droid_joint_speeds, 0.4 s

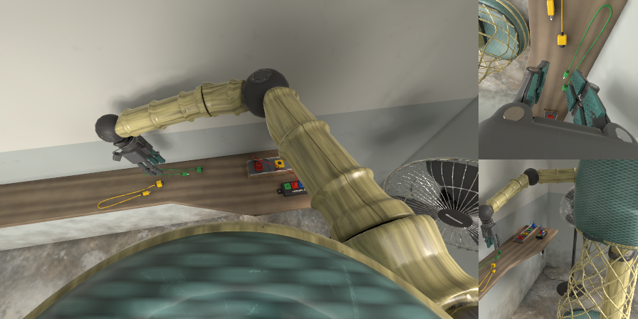R joints 86 -15 72 77 88 89 0, 587 338 144, 4 -28 -96, 100 6 3, 43. Torso joints 811. Head 1 55. Camera 123 1 849, 58 1 -81, 2 -100 0

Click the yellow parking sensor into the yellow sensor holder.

[-0.23, -0.27, -0.20, -0.38, -0.16, -0.20, -0.67, 0.62, 0.000, 0.00, 0.00]
